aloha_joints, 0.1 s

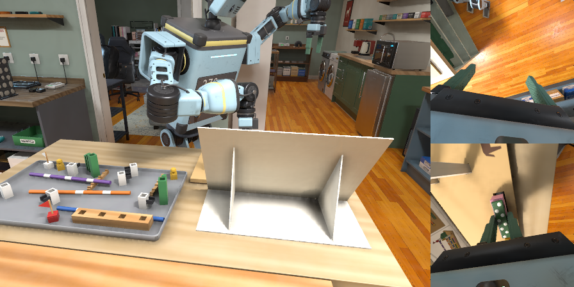R joints 89 42 -84 123 64 -95 44, 409 -177 920, 16 -10 -98, -56 81 -17, 23. L joints 20 119 18 109 124 -98 25, 347 430 1230, 0 0 -100, 0 100 0, 110. Torso joints 470. Base. Camera 943 -937 1339, -62 68 -40, 74 68 1
[0.348, 2.082, 0.320, 1.897, 2.173, -1.702, 0.444, 1.00, 1.555, 0.736, -1.474, 2.143, 1.119, -1.666, 0.771, 0.21, 0.470, 0.000, 0.000, 0.000]

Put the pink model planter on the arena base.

[0.348, 2.082, 0.320, 1.897, 2.173, -1.702, 0.445, 1.00, 1.547, 0.734, -1.481, 2.144, 1.106, -1.665, 0.776, 0.00, 0.470, 0.000, 0.000, 0.000]
